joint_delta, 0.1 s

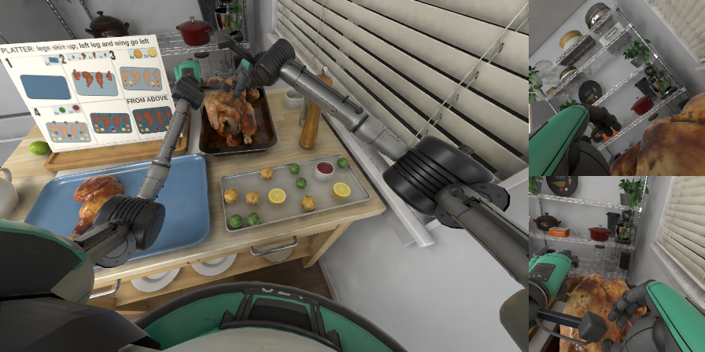R joints 70 3 -63 71 35 -53 67, 611 177 191, 12 54 -83, 97 9 20, 22, tips 15 28 125, 23 65 125, 6 65 126, -10 40 66, -21 39 59. L joints 36 15 -7 79 -26 -40 41, 718 346 151, 63 27 -73, -67 -28 -69, 72, tips 15 -3 124, 24 -90 125, 7 -90 125, -10 -40 66, -21 -39 60. Torso joints 331. Base. Head 9 50. Camera 95 12 480, 59 10 -80, 15 -99 -1

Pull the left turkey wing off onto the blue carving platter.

R498505501505497498504500t500500500i500500500m500500500r500500500l500500500 L503497497495500504500501t501501500i500500500m500500500r500500499l500500500 B501499502
